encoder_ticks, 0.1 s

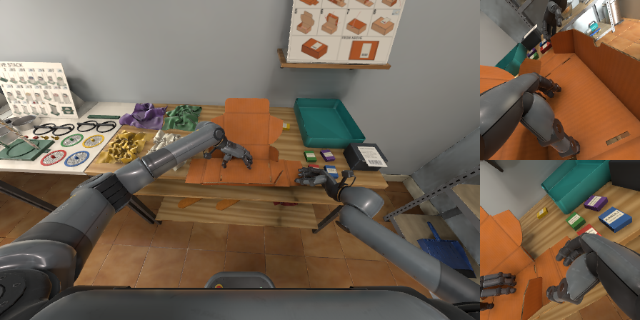R joints -21 64 -19 124 25 -18 118, 488 -243 865, 35 85 -39, 79 -49 -36, 52, tips 16 13 123, 27 81 125, 6 81 124, -16 82 121. L joints 48 34 -52 83 84 -62 -46, 580 15 817, 1 -2 -100, -2 100 -2, 96, tips 18 9 121, 29 -106 123, 6 -107 125, -18 -107 121. Torso joints 647. Base. Head 0 50. Camera 125 0 1398, 64 0 -77, 0 -100 0
1807,2773,1828,3462,2330,1849,3385,52,16,13,123,27,81,125,6,81,124,-16,82,121,2597,2430,1457,2994,3009,1344,1521,96,18,9,121,29,-106,123,6,-107,125,-18,-107,121,647,0,0,2048,2049,2618

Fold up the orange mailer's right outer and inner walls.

1673,2558,1882,3486,2178,1831,3381,52,16,13,123,27,80,125,6,82,125,-15,82,121,2598,2425,1449,2982,3005,1341,1520,96,18,8,122,29,-106,124,6,-102,126,-18,-107,121,647,0,0,2048,2049,2618
